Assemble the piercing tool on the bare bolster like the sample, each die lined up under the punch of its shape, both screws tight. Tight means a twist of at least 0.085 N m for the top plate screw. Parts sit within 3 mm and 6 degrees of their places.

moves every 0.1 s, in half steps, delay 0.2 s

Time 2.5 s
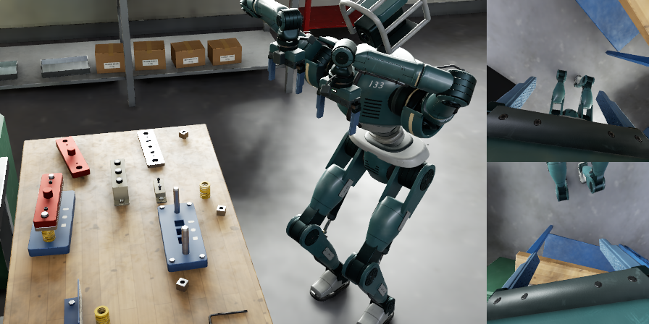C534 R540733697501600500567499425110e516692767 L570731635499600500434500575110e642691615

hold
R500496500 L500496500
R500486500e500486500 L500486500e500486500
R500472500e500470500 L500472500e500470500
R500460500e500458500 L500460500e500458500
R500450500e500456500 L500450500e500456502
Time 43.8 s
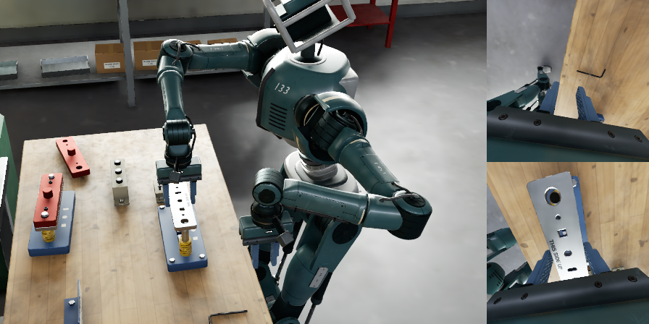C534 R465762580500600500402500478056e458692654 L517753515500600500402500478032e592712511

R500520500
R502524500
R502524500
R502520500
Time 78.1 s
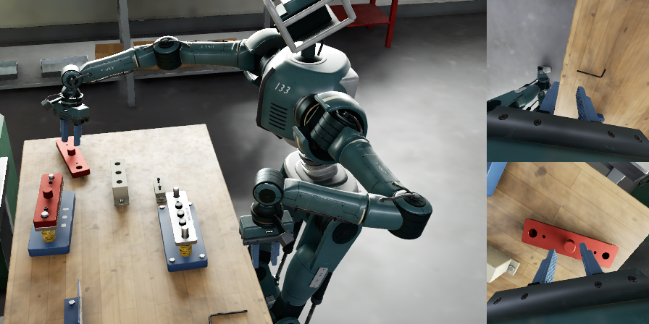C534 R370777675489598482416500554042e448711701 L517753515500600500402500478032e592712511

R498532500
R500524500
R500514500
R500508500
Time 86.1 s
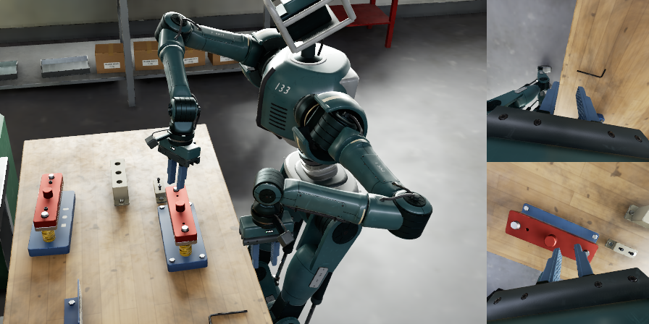C534 R460755594491599488423501564024e454678672 L517753515500600500402500478032e592712511

R467538598508474495500
R467538598508474495500
R467538598510474495500
R467538596510476497500
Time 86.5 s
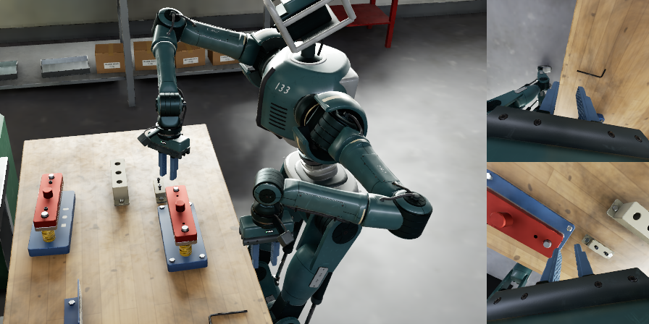C534 R452763615496600493413501549024e450682690 L517753515500600500402500478032e592712511

R469542588508478497500
R472544576508480497500
R482540555506486498500e502514530
R488530531504492500500
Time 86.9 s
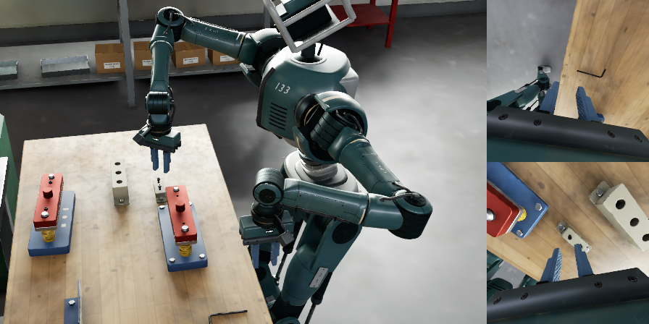C534 R446772633500600498406501534024e450688704 L517753515500600500402500478032e592712511

R495516514502496500500
hold
R500500500
hold
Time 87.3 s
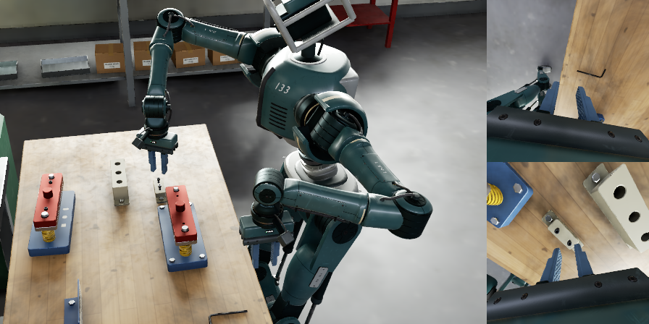C534 R444776638500600500405500530024e450689706 L517753515500600500402500478032e592712511

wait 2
R498508500
R498518500
R496528500
R496532500
R498528500
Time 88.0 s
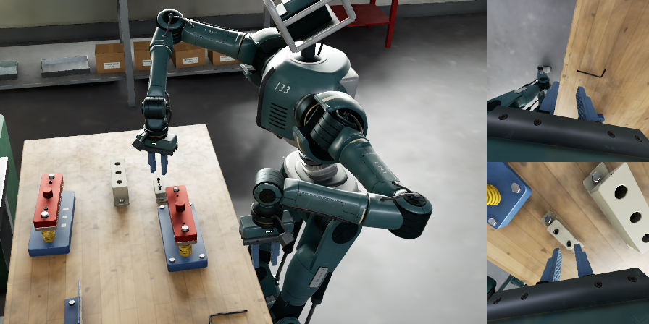C534 R444778638500600500405500530024e450691705 L517753515500600500402500478032e592712511

R498518500
R500508500
hold
hold
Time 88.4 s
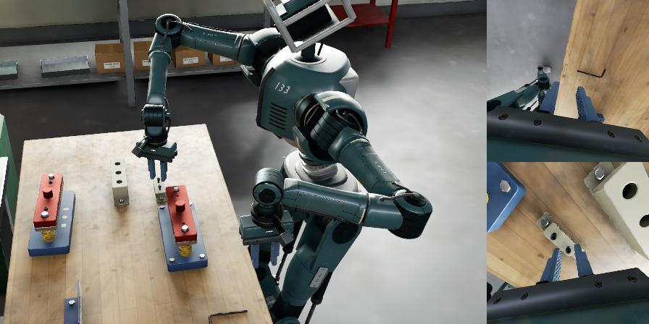C534 R443783637500600500405500530024e449693704 L517753515500600500402500478032e592712511

R500500500500500500476
hold
hold
hold
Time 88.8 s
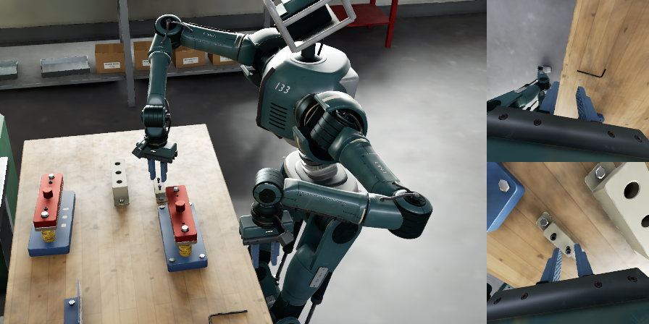C534 R443783638500600500405500530016e449693704 L517753515500600500402500478032e592712511

hold
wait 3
R500492500
R500482500
R500468500
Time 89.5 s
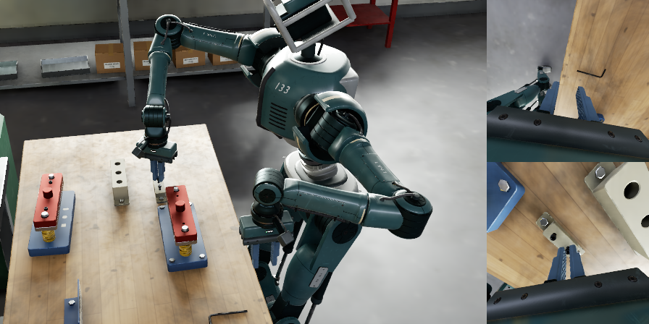C534 R443783638500600500405500530008e449693704 L517753515500600500402500478032e592712511

R500458500
R500448498
R503442492500498500500
R508440477500492500500
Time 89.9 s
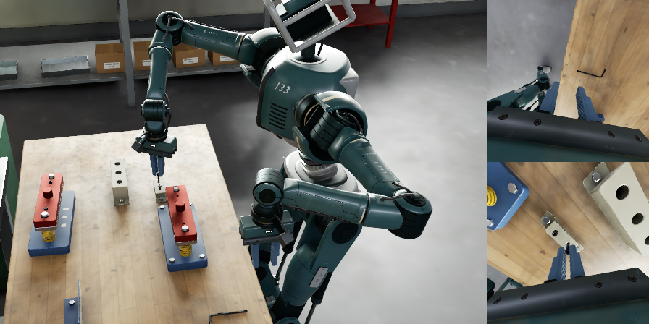C534 R443776637500600500405500530008e450689706 L517753515500600500402500478032e592712511

R517444459500484500500e502470468
R527452438500478500500e500472446
R532458420500472500500e499476432
R537464412500470498500
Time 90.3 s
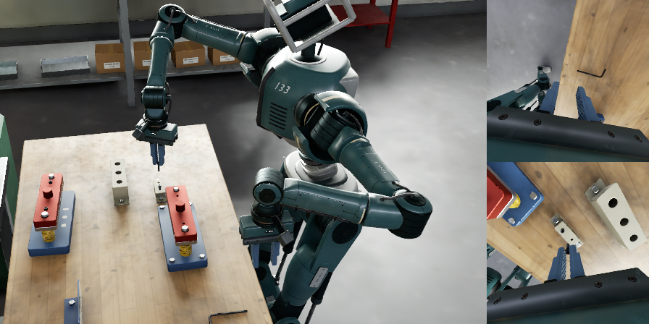C534 R446764631500600500403500523008e451683700 L517753515500600500402500478032e592712511

R539466411500468500500
R539470411500468500500
R537472410500470500500
R534482416500472500500
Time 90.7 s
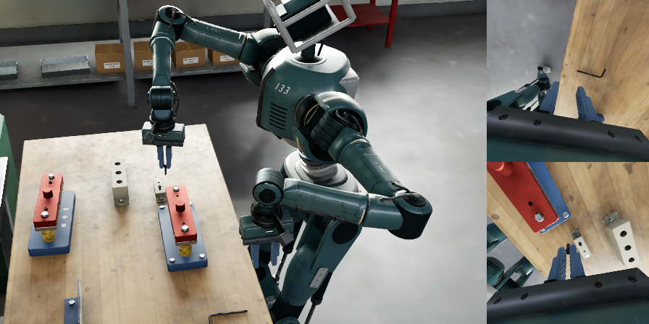C534 R454756613500600500400500500008e451680683 L517753515500600500402500478032e592712511

R531496428498476500500
R522510451498482500500
R512516473498490500500
R505512488500496500500
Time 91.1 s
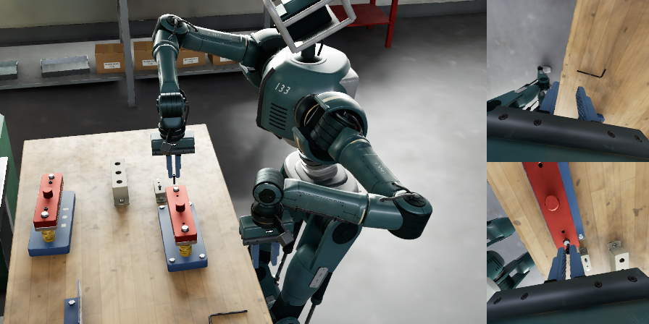C534 R462753597500600500402500481008e454682669 L517753515500600500402500478032e592712511

hold
hold
hold
R498504502
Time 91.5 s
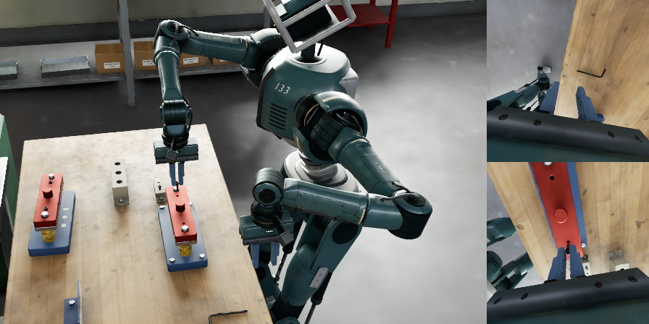C534 R463755595500600500402500479008e454683667 L517753515500600500402500478032e592712511

R498508502498500498500
R498512500
R500514500
R500516500
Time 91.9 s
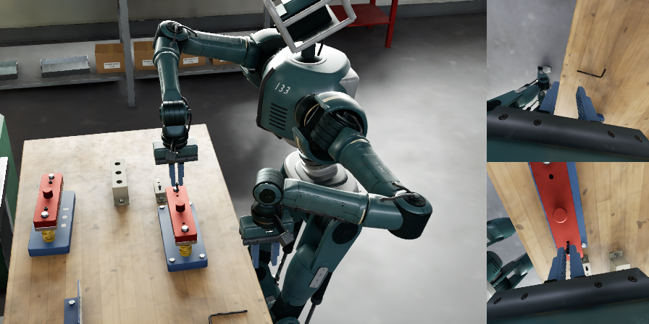C534 R462757595501600500402501479008e453684668 L517753515500600500402500478032e592712511

R500518500
R500520500
R500520500
R500520500
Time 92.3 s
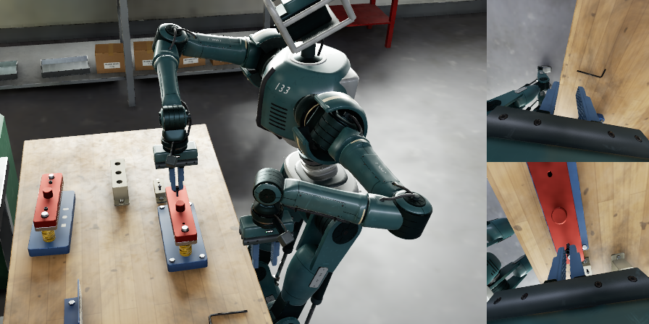C534 R462761595501600499402501479008e453686668 L517753515500600500402500478032e592712511

R500518500
R500512500
R500506500
R500502500
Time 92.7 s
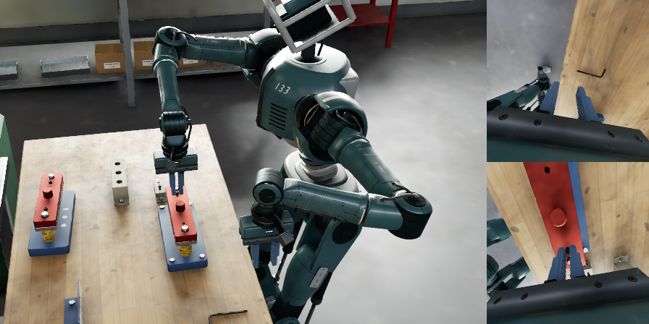C534 R462764595501600500402501479008e453688667 L517753515500600500402500478032e592712511

hold
hold
R500502500502510500500
R500502500502528502500e504490494
R500502500502560502500
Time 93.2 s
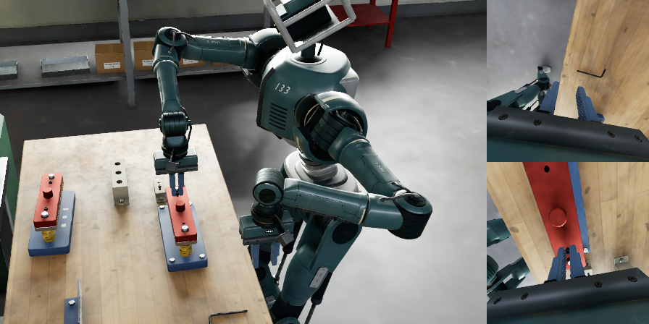C534 R462764595501600500402501481008e453688667 L517753515500600500402500478032e592712511

R500502500500590502500
R500502500500606500500e509478493
R500502500500610500500
R500502500500610500500
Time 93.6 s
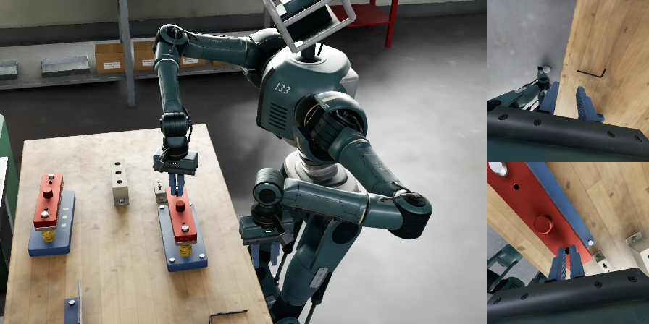C534 R462764595500600500407500537008e454684665 L517753515500600500402500478032e592712511

R500502500500610502500
R500502500500610502500
R500502500500610500500
R500502500500610500500e515474487
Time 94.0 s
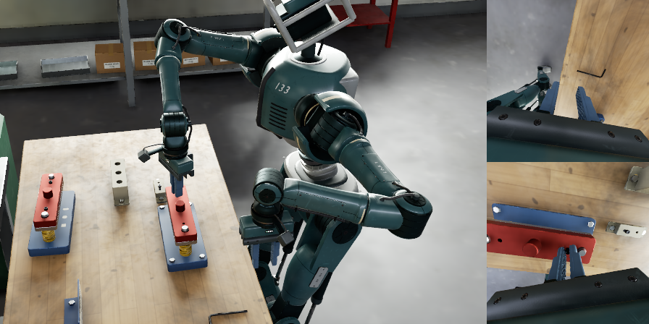C534 R462764595500600500461500592008e456680664 L517753515500600500402500478032e592712511

R500502500500610500500
R500502500502610500500
R500502500502610500500
R500502500500610502500
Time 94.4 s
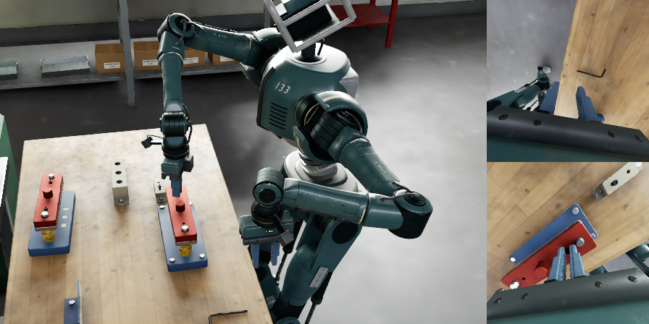C534 R462764595501600500539500592008e459675662 L517753515500600500402500478032e592712511

R500502500500604502500
R500502500500566500500
R500500500500526500500
L500500500
